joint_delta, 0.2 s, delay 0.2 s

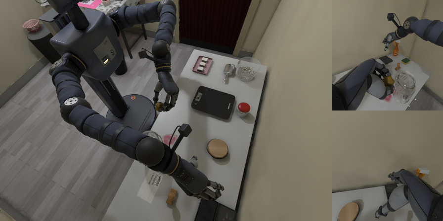R joints 108 33 -110 33 110 -46 37, 811 -379 251, 32 39 -86, 86 -50 9, 96, tips 15 -12 123, 21 105 124, 4 106 126, -13 107 122, -27 101 104. L joints 105 8 -92 81 84 -37 74, 562 -213 258, -15 -65 -74, -93 35 -12, 26, tips 15 -24 124, 21 -64 125, 3 -66 125, -12 -58 122, -28 -60 109. Torso joints 640. Camera 767 -479 800, -28 41 -87, 90 42 -9

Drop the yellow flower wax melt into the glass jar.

R501500500501500499500500t500500500i500500500m500500500r500499500l499502499 L482352511349493522502485t501483496i499511497m500505498l500499500
